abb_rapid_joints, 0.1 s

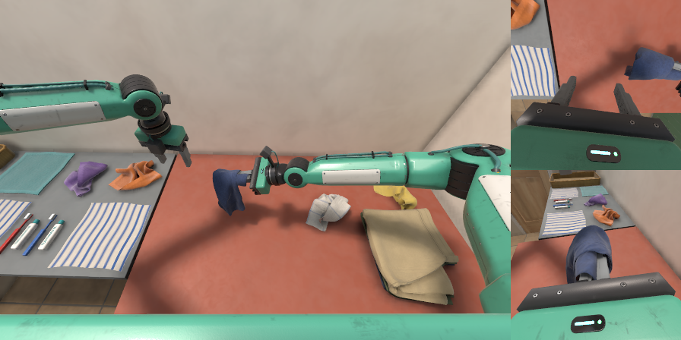R joints 77 33 -105 104 91 -4 -29, 565 65 1049, 22 90 -38, 97 -17 16, 4. L joints 106 51 -107 114 92 -78 51, 551 232 1145, 10 -2 -99, -19 -98 0, 69. Torso joints 781. Base. Head 0 48. Camera 135 1 1569, 67 0 -75, 0 -100 0
T_ROB_R: MoveAbsJ [76.6,33.2,-105.4,103.6,91.0,-3.5,-28.9], vmax, fine, tool0;
T_ROB_R: g_MoveTo 4.1;
T_ROB_L: MoveAbsJ [105.6,50.6,-107.2,113.6,92.4,-77.6,51.0], vmax, fine, tool0;
T_ROB_L: g_MoveTo 68.7;
Set_torso [780.6];
Set_base [0.0,0.0,0.0];
Set_head [-0.1,48.1];

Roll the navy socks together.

T_ROB_R: MoveAbsJ [77.7,33.0,-106.7,103.8,88.9,-2.5,-26.0], vmax, fine, tool0;
T_ROB_R: g_MoveTo 0.0;
Set_base [-0.1,0.1,0.0];
Set_head [-0.2,48.1];
